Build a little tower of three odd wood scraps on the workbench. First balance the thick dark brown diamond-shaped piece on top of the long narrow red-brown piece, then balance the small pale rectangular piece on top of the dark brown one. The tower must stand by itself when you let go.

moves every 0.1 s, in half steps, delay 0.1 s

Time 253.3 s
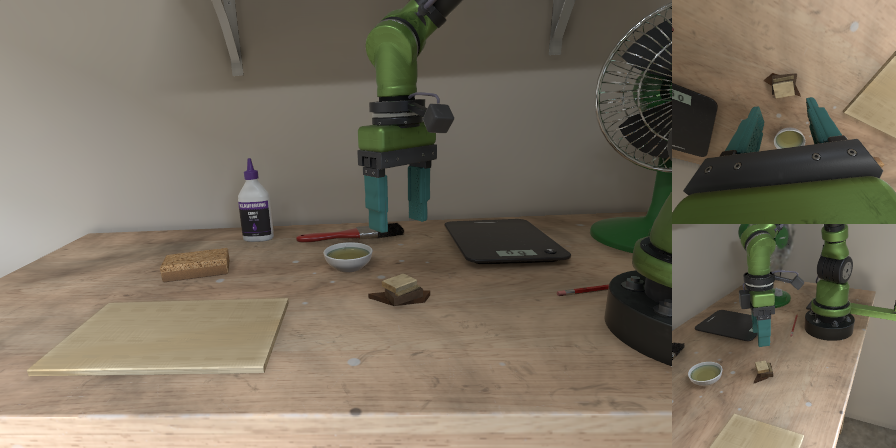C517 R522539389500600500418500443061e582438366

done
